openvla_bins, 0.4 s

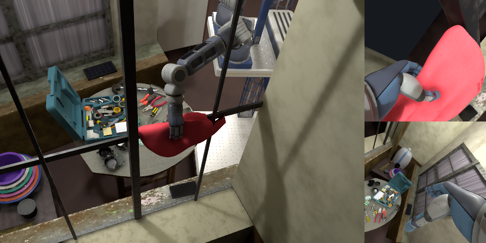R 4 -734 1491, -7 62 78, -100 0 -9, 81, tips 13 -10 103, 18 89 104, 3 90 105, -11 90 102. L -44 33 1358, -15 60 79, -22 -80 56, 48, tips 13 -9 105, 17 -70 104, 3 -69 105, -11 -72 102. Camera 1801, 7 -62 -78

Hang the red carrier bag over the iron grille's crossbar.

128 128 128 128 128 128 255 128 128 128 128 128 128 128 128 128 128 128 128 128 127 126 128 128 128 255 128 128 130 129 126 130 128 125 128 128 128 130
